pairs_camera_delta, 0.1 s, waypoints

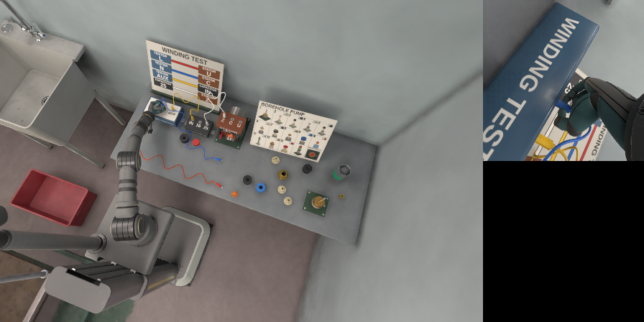R -427 -314 1506, 79 -35 50, -52 -82 24, 1, tips 12 29 89, 16 47 91, 5 38 53. Base. Camera 1416, 2 -31 -95

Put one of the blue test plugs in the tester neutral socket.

position x=-1 y=-2 z=-3 rotation rx=-0.4 ry=+0.1 rz=-0.2 grip=-1 thumb thumb_x=+4 thumb_y=+14 thumb_z=-7 index index_x=+3 index_y=-14 index_z=-9 middle middle_x=+0 middle_y=+0 middle_z=+0 | base forward=+0 left=+0 turn_left=+0.0
